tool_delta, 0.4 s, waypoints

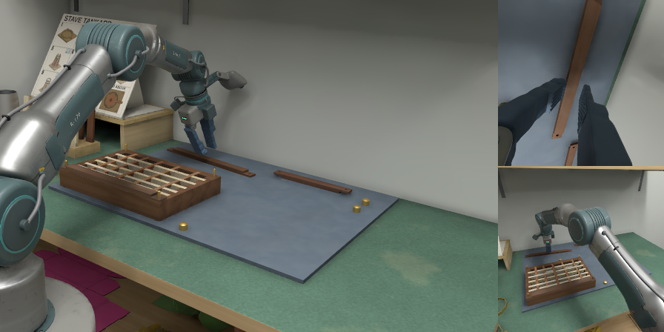R -85 444 1488, 24 92 30, 58 -38 72, 26. Base. Camera 506, 2 32 95, 100 -6 0

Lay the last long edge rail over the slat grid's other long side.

R500499524500500500500
